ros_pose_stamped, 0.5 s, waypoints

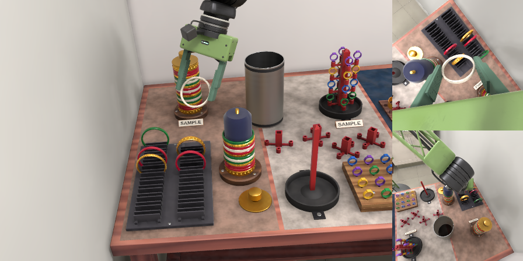R 1028 -30 1044, 8 45 -89, 96 22 19, 68. Base. Camera 464 584 1515, 56 -60 -57, -77 -63 -10
pose: {position: {x: 1.0285, y: -0.0301, z: 1.0445}, orientation: {x: -0.590, y: -0.772, z: -0.210, w: 0.111}}
gripper: {position: 0.0684}
base: {forward: 0.0000, left: 0.0000, turn_left: 0.000}

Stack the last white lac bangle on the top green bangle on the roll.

pose: {position: {x: 0.9702, y: -0.0371, z: 1.0566}, orientation: {x: -0.632, y: -0.646, z: -0.347, w: 0.250}}
gripper: {position: 0.0646}
base: {forward: 0.0001, left: 0.0001, turn_left: 0.000}
